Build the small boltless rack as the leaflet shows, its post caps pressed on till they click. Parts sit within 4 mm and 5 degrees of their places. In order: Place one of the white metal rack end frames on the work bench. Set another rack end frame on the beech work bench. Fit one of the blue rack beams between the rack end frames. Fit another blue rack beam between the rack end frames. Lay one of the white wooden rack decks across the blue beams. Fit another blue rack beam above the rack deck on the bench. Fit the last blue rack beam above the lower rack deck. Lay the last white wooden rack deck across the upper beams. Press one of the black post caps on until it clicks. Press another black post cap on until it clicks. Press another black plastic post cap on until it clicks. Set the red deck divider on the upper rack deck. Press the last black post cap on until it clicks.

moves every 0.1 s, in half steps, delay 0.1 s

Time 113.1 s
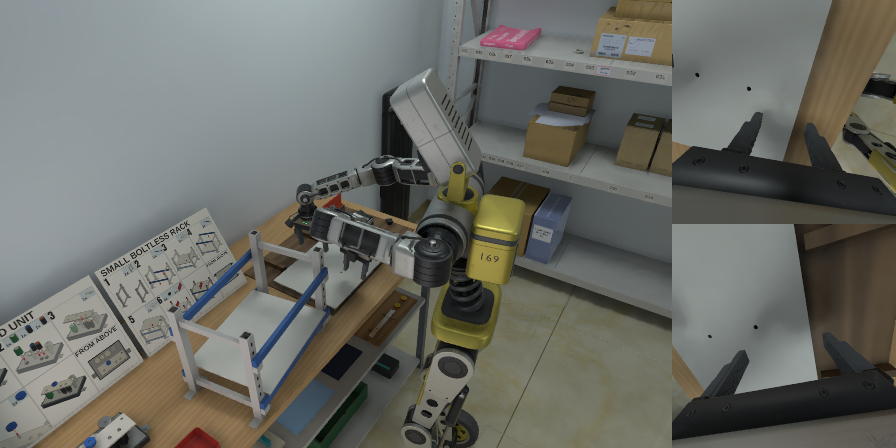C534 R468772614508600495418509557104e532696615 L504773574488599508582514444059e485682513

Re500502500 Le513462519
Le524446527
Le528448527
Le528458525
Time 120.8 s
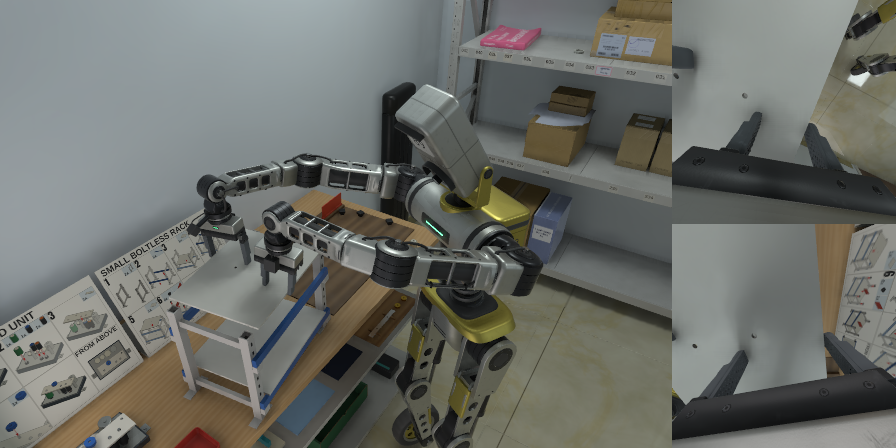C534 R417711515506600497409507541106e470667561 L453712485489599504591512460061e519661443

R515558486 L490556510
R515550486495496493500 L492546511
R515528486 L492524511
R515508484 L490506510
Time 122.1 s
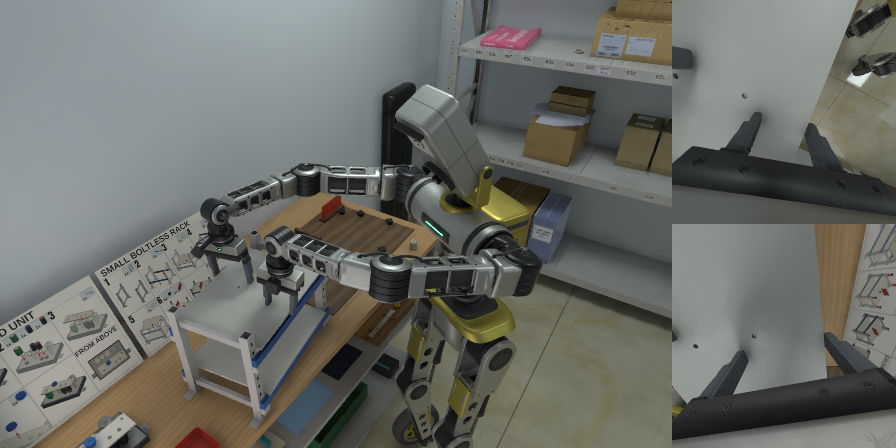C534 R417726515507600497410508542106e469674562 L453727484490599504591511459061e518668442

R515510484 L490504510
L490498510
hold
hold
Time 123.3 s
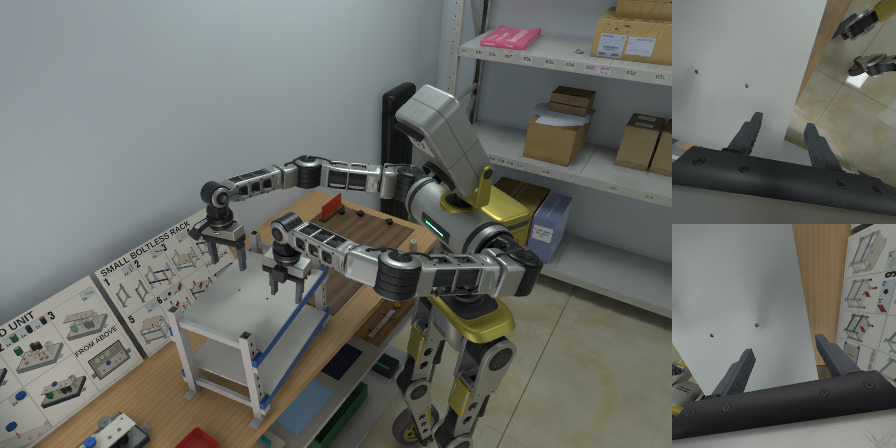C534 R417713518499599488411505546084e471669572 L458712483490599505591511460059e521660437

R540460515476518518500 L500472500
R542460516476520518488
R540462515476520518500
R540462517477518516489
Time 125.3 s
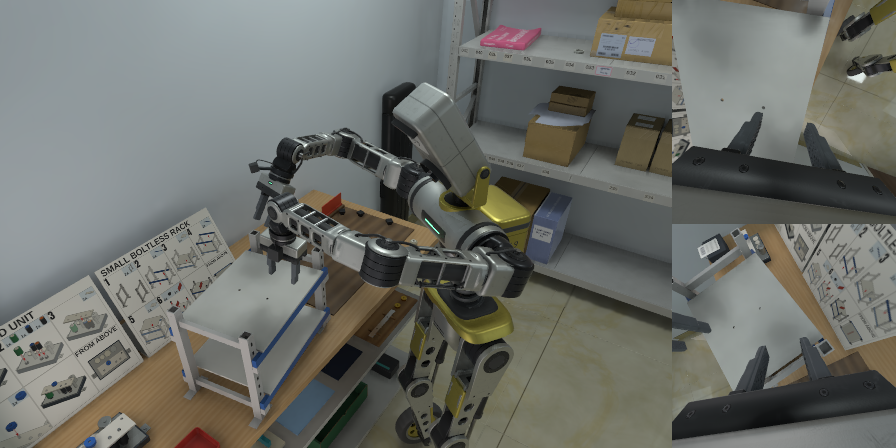C534 R438695544458584465438501578044e501671619 L455708498491599506585511449059e512658445

B500500446
B500500440
R502500502 B500500435
B500500431
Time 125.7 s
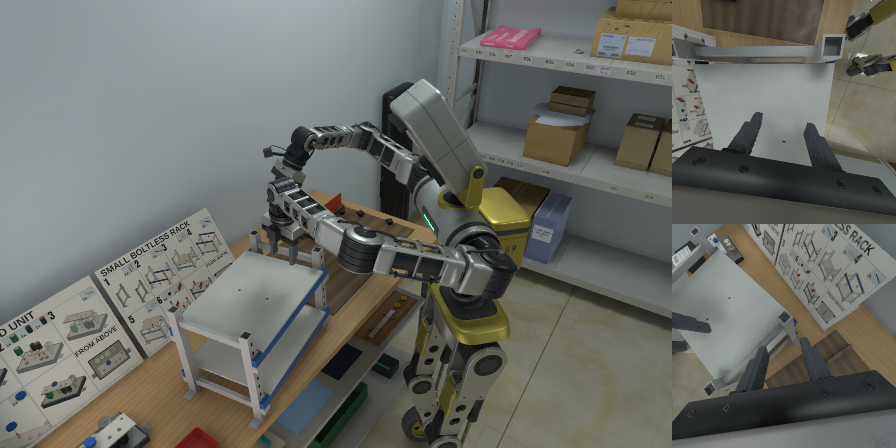C534 R448695572451584475455501589044e522671632 L454708524492599508572511432059e501658458

B500500427
B500500424
L502500502 B500500422
B500500420
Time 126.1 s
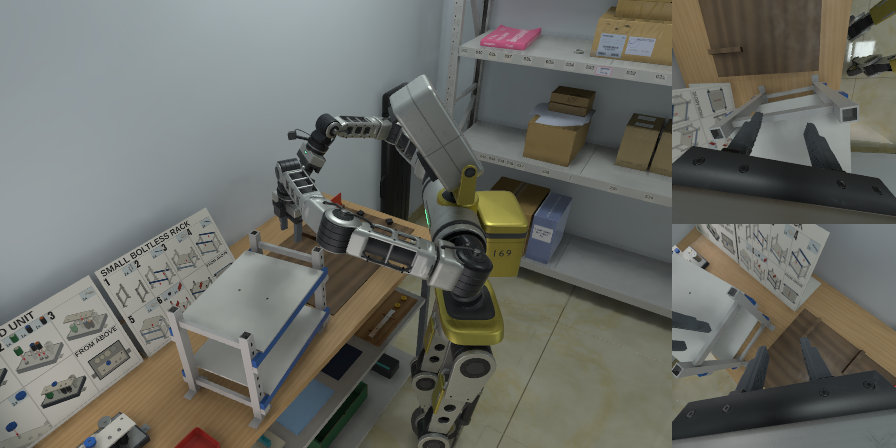C534 R463695598447583485474501597044e550671641 L459708550494599509557511419059e490658478

B500500418
B500500417
B500500418
B500500419
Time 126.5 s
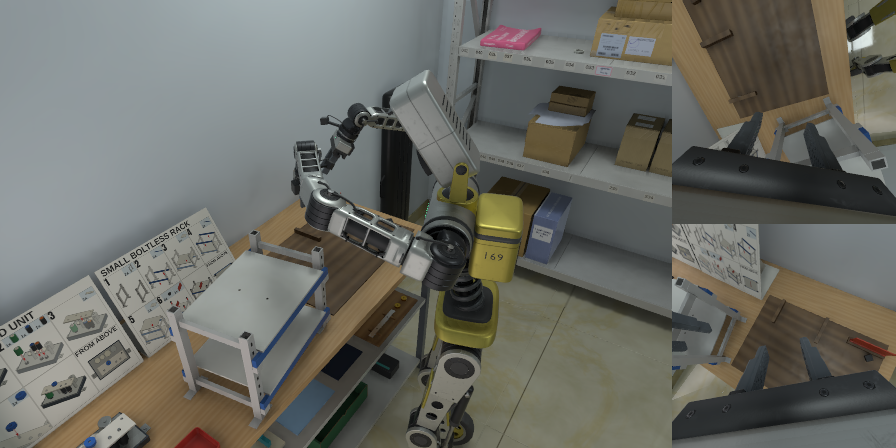C534 R491695627445583501502501600044e583671644 L474708582497599510532511406059e484658501

B500500420
B500500422
B500500425
B500500428
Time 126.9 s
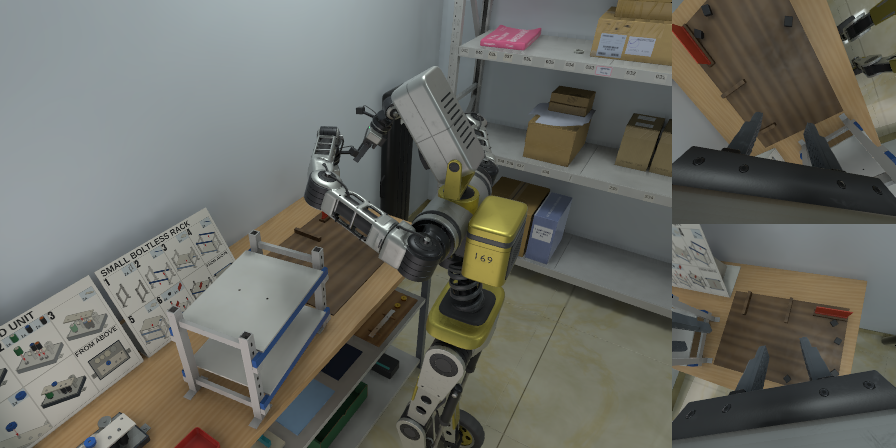C534 R520695644447583513526501597044e614671639 L493708604500599511509511401059e484658524

B500500432
L498500500 B500500437
B500500442
B500500447
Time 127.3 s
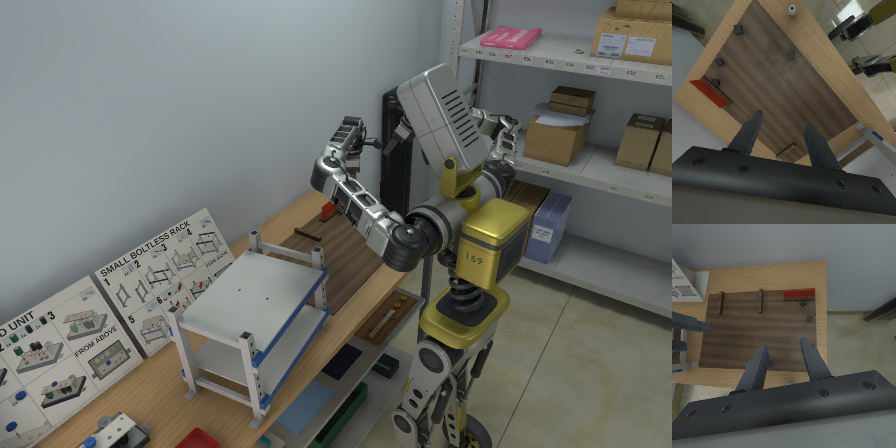C534 R543695652450583522542501591044e638671630 L509708617501599511492511401059e488658543

R498500500 B500500453
B500500459
B500500466
L498500498 B500500473
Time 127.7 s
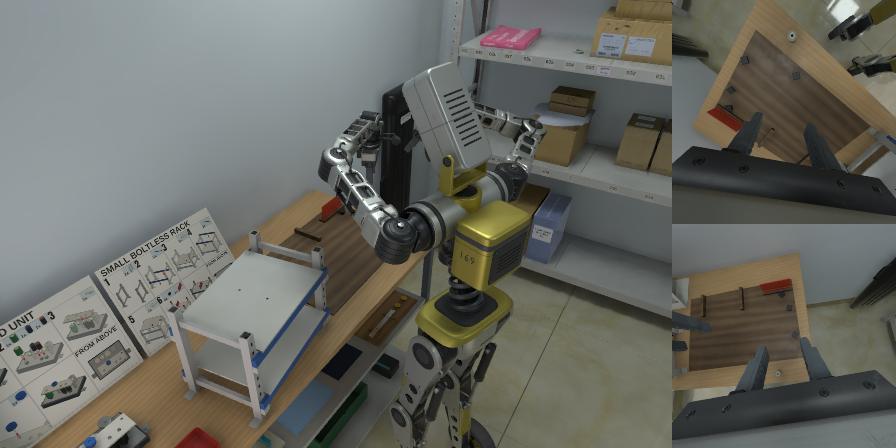C534 R561695655453583529553501585044e653671621 L523708625503599511479511403059e492658554

B500500480
R498500500 B500500487
L498500500
R498500500
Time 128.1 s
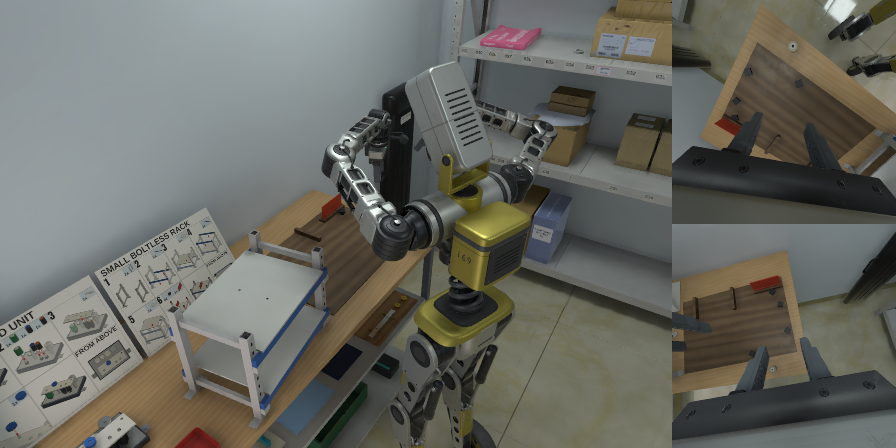C534 R567695656454583531557501582044e657671618 L528708627503599511475511404059e493658557

hold
hold
hold
L501528496499492496500
L499558492497486491496
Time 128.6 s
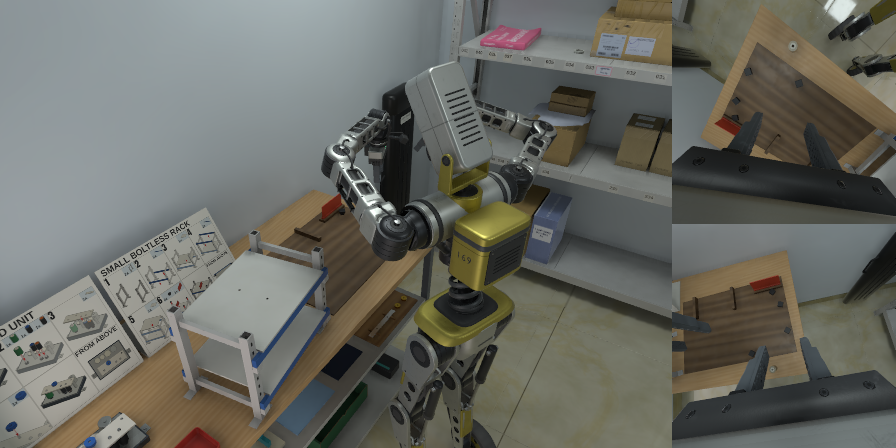C534 R566695656454584531557501582044e657671618 L528710627504599510477511403059e492659557

L500582490497480485500
L500596488495474483496
L502604488495474483500
L502604488495474483496
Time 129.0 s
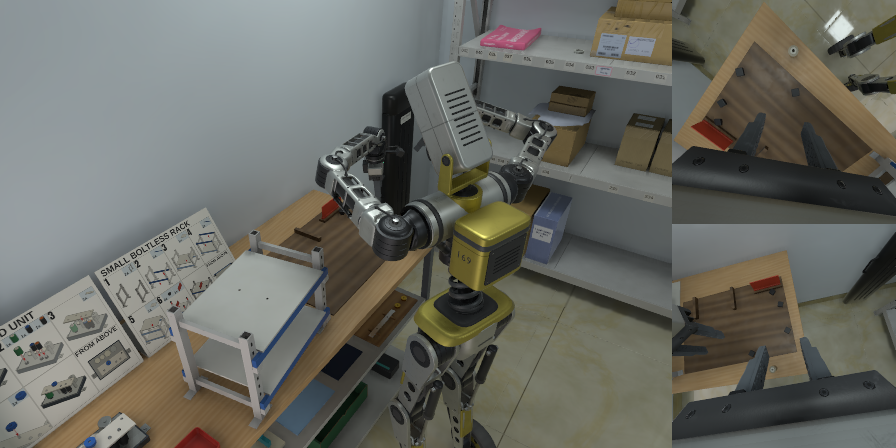C534 R566695656454584531557501582044e657671618 L528728625513599508494509401051e486671556

L500604488495472483500
L501604486495472483497
L501604486495474481500
L500600488497476483500
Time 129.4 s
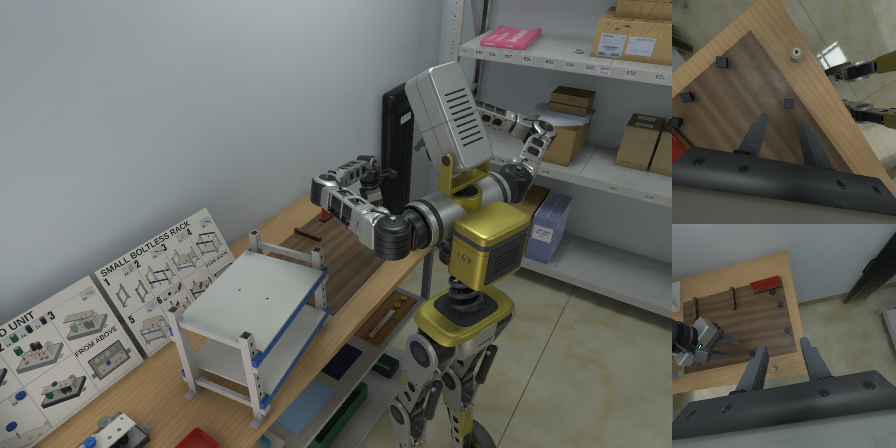C534 R566695656454584531557501582044e657671618 L528751622524597508515505401044e482685554

L500584490497478485500
L501562494498482489500
L500534498499490494500
L500510498500498498497
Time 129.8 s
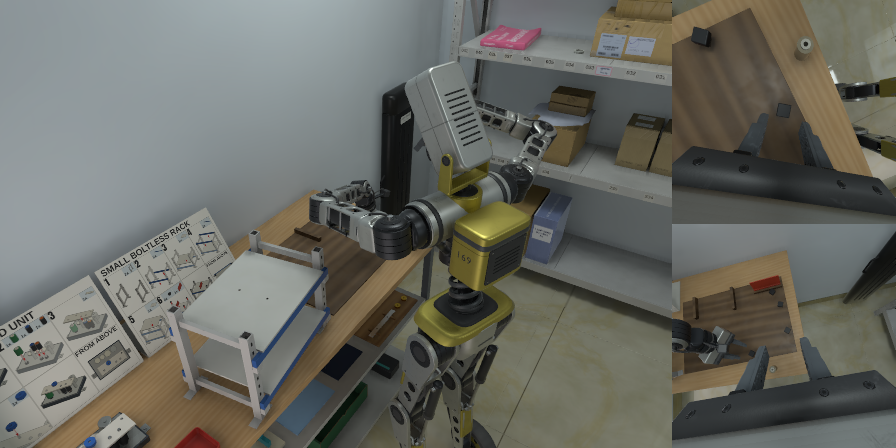C534 R566695656454584531557501582044e657671618 L528768620532594510530500405044e482695552

hold
L500500500
hold
hold
hold
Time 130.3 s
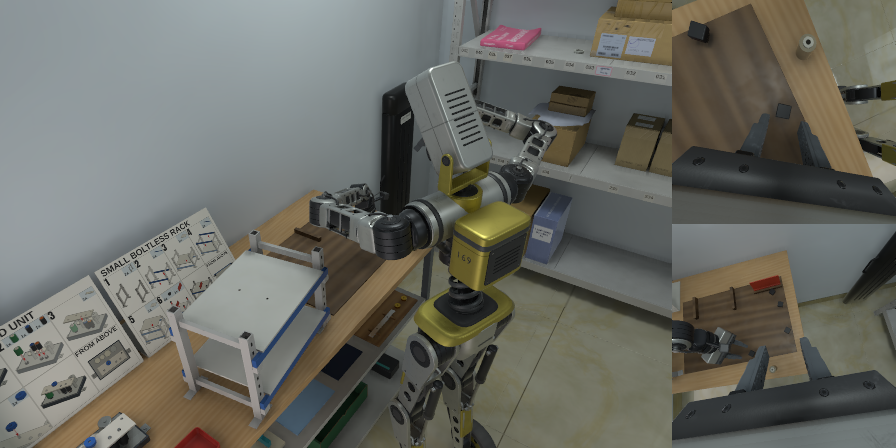C534 R566695656454584531557501582044e657671618 L528768620533594510530500405041e482695552

hold
L506520501
L511538504500498500500
L515546505
L515544505
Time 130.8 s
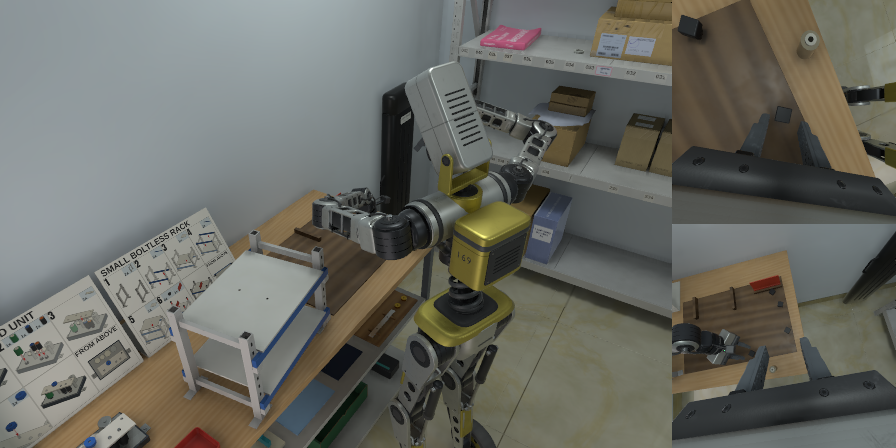C534 R566695656454584531557501582044e657671618 L531776621533594510531500405041e485699553

L516544503
L513538504500500500500
L508522503
L502508500
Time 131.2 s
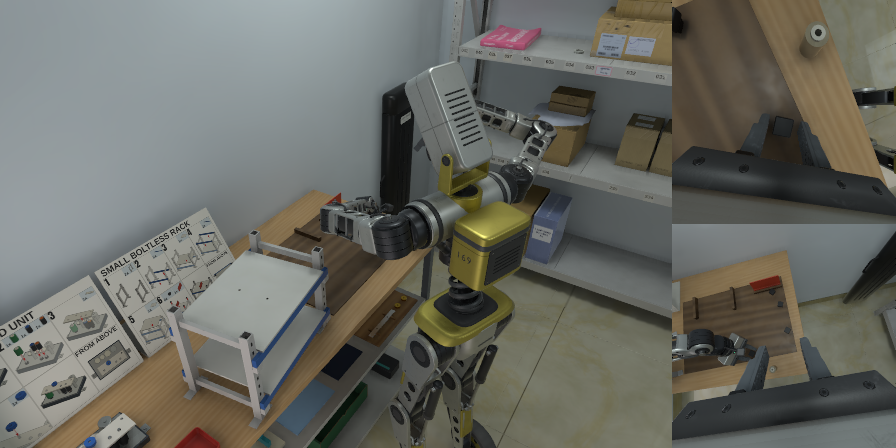C534 R566695656454584531557501582044e657671618 L533783621533594510531500405041e490704554

hold
L500500500500500500460
hold
hold
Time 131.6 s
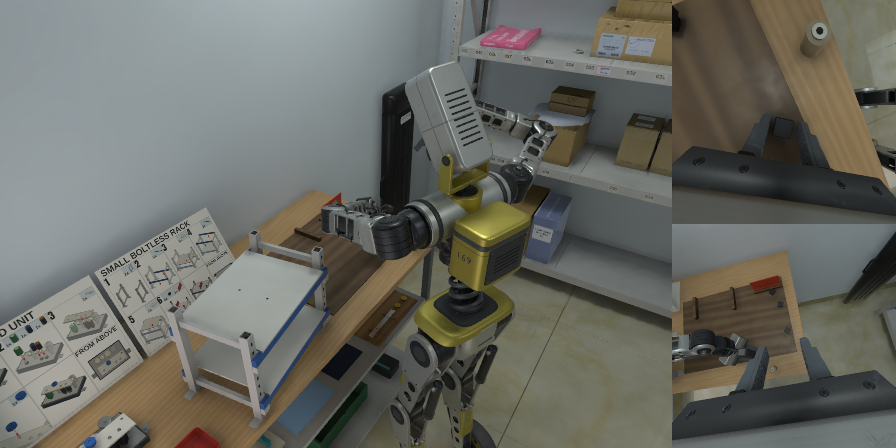C534 R566695656454584531557501582044e657671618 L533783621533594510531500405025e490704554

hold
L502496500
L502484500
L500468500
L498452500
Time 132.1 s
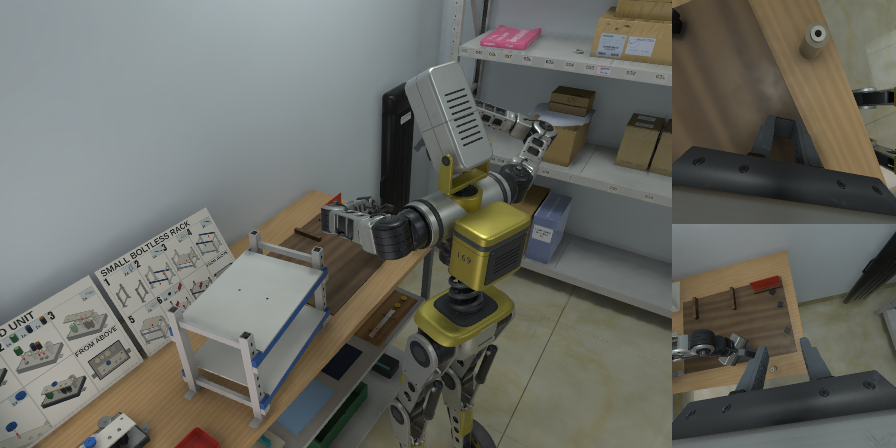C534 R566695656454584531557501582044e657671618 L533780621532594510531500405025e488701554

L498444500e481458503
L500448502e486464501
L500462500
L500480498
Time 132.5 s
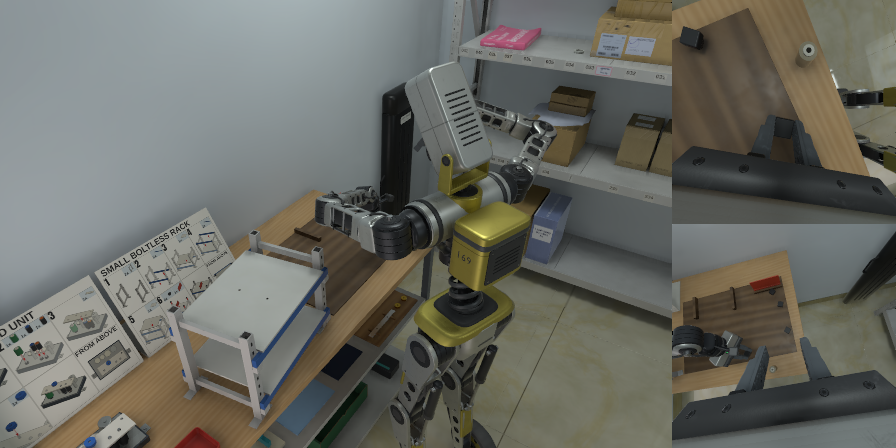C534 R566695656454584531557501582044e657671618 L533769621532594510531500405025e485695554

hold
hold
hold
L484486485502492500500
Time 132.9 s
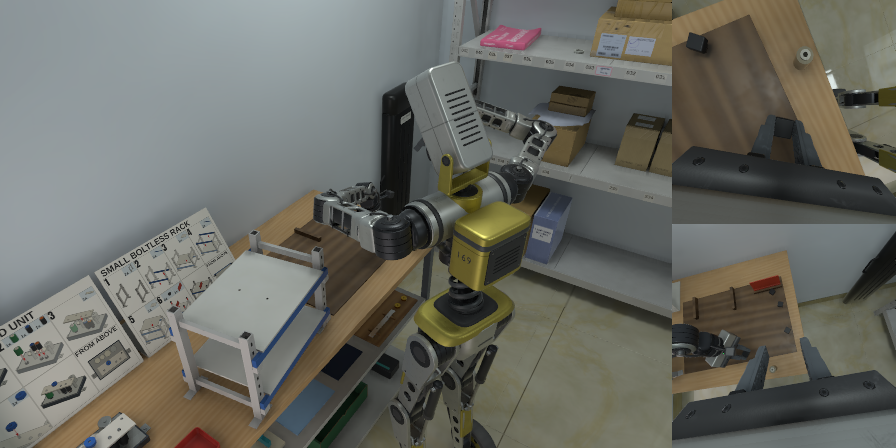C534 R566695656454584531557501582044e657671618 L533768621533594510531500405025e485694554

L468470466506482501500
L450458450508474501500
L442452439510468502500
L441446435510466502500
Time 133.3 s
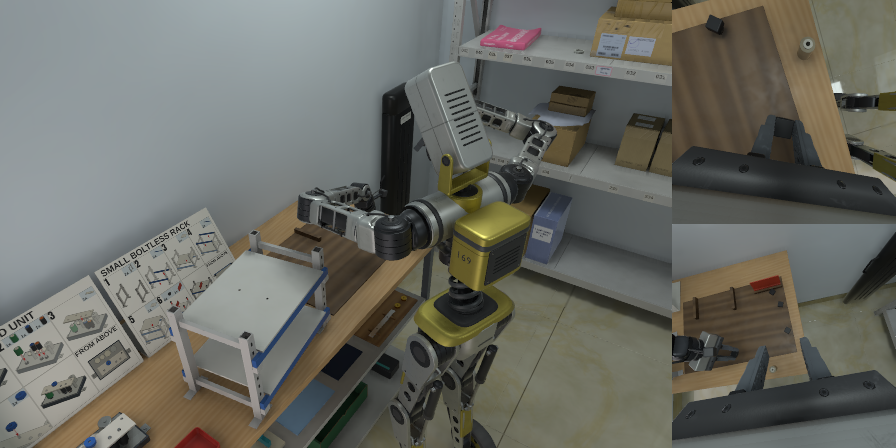C534 R566695656454584531557501582044e657671618 L523759611528593522548506413025e469685542

L441446435508466501500
L438446436508466501500
L437448434510466502500
L437448434510468502500e462464404
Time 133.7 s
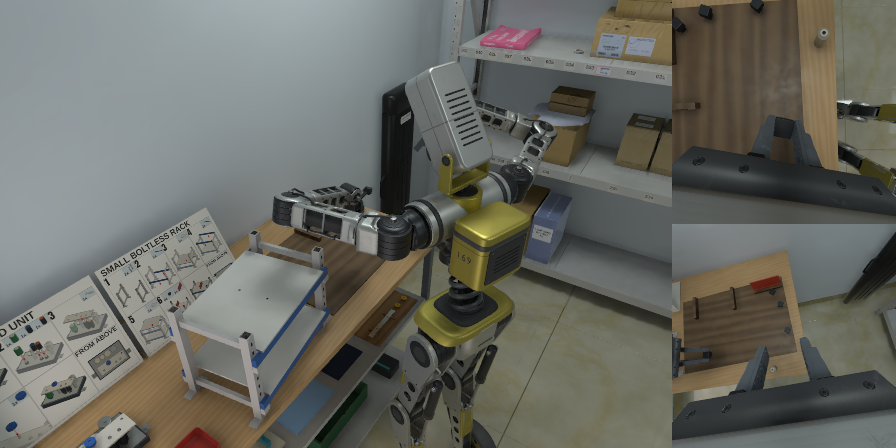C534 R566695656454584530557501582044e657671618 L510747597520591536569513429025e457676522

L436446436508468501500
L436446436506466501500
L437448434504466503500
L435448431502468502500
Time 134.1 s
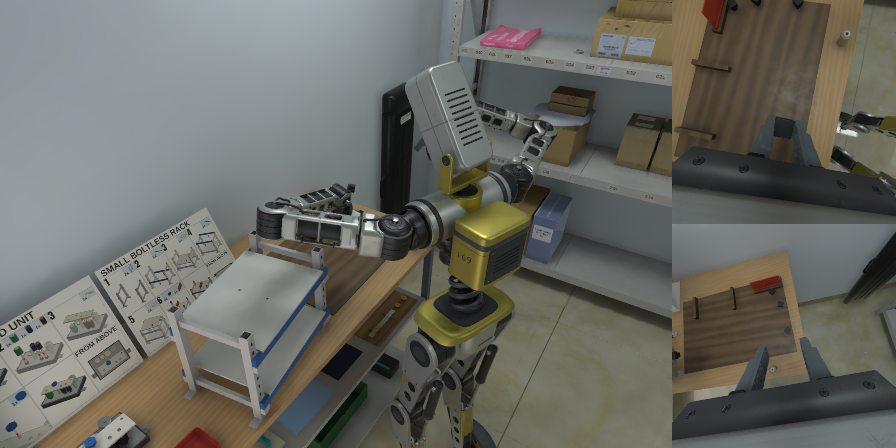C534 R566695656454584531557501582044e657671618 L494733581507589545586518452025e451671500

L435450431502468500500
L435450431500468500500
L433450429498470502500
L435450430498470502500
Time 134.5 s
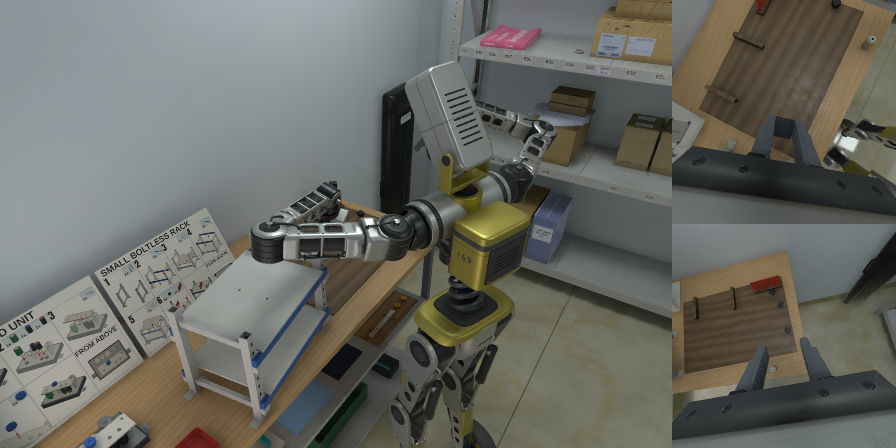C534 R566695656454584530557501582044e657671618 L482724567498588547594518471025e453671476

L435450430498468500500
L433448429498468500500
L434450427498470500500
L432456427498468500500
